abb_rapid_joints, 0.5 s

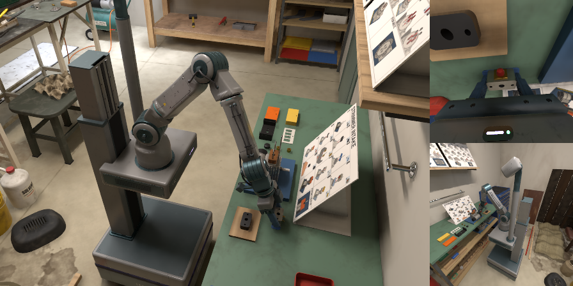R joints -4 35 -30 111 65 28 -76, 598 -159 21, 42 1 -91, -2 100 1, 58. Torso joints 383. Base. Camera 621 -967 987, -23 74 -63, 96 30 0
MoveAbsJ [-3.9,35.1,-30.5,111.0,64.8,28.0,-75.5], vmax, fine, tool0;
g_MoveTo 57.6;
Set_torso [383.4];
Set_base [0.0,0.0,0.0];

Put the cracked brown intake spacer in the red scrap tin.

g_MoveTo 79.6;
Set_base [-0.1,0.0,0.0];
